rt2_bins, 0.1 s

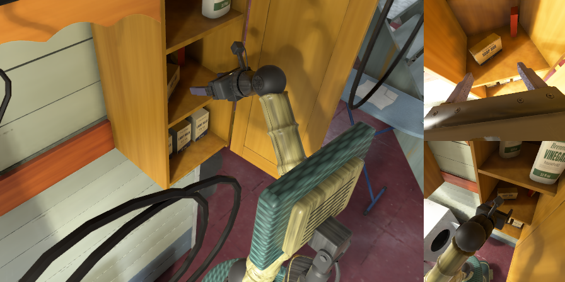R 291 -265 1765, 74 -43 -51, -51 -86 0, 90. Camera 93 529 2366, 15 -69 -71, -96 -28 6

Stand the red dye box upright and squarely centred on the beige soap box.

0 128 128 135 128 128 128 46
